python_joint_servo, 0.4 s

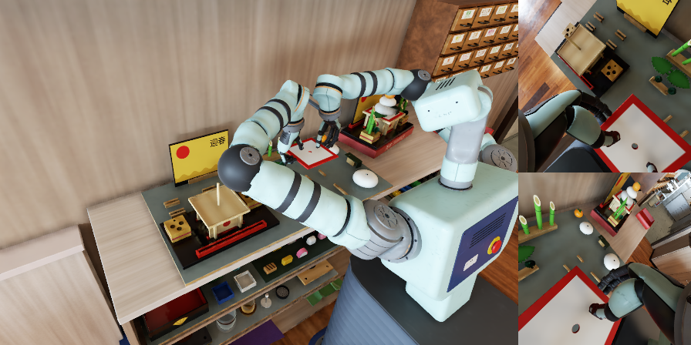R joints 130 27 -82 81 -117 136 -63, 458 48 1040, -1 32 -95, 3 -95 -32, 26, tips 13 20 104, 20 58 105, 5 59 105. L joints 121 79 -82 114 -93 105 -59, 453 158 1048, 3 -70 -71, 3 -71 70, 27, tips 13 -20 105, 21 -59 106, 5 -59 105. Torso joints 162. Base. Camera -138 688 1584, 65 -44 -62, -53 -85 5
right.servo_j([2.272, 0.477, -1.438, 1.414, -2.036, 2.378, -1.106])
right.gripper.move(0.026)
right.move_thumb(0.013, 0.020, 0.104)
right.move_index(0.020, 0.058, 0.105)
right.move_middle(0.005, 0.059, 0.105)
left.servo_j([2.116, 1.384, -1.437, 1.996, -1.621, 1.829, -1.034])
left.gripper.move(0.027)
left.move_thumb(0.013, -0.020, 0.105)
left.move_index(0.021, -0.059, 0.106)
left.move_middle(0.005, -0.059, 0.105)
torso.move(0.162)
base.move(0.000, 0.000, 0.000)

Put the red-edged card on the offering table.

right.servo_j([2.272, 0.476, -1.437, 1.413, -2.036, 2.377, -1.105])
right.gripper.move(0.024)
right.move_index(0.020, 0.056, 0.105)
right.move_middle(0.006, 0.056, 0.104)
left.servo_j([2.114, 1.382, -1.436, 1.996, -1.619, 1.825, -1.031])
left.gripper.move(0.025)
left.move_index(0.020, -0.059, 0.106)
left.move_middle(0.005, -0.055, 0.105)
base.move(0.002, 0.011, 0.000)
